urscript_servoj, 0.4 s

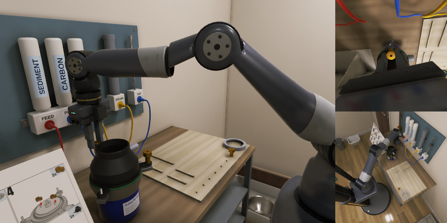R joints -28 58 32 0 89 -165, 620 294 202, 1 -1 -100, 22 -98 1, 23. Torso joints 485. Base. Camera 100 582 457, 61 -73 -29, -77 -63 -4
servoj([-0.4853, 1.0166, 0.5559, -0.0085, 1.5615, -2.8793])
rq_move(201)
set_torso([0.485])
set_base([0.000, 0.000, 0.0000])

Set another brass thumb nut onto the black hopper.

servoj([-0.4815, 1.0533, 0.4926, -0.0085, 1.5883, -2.8834])
rq_move(254)
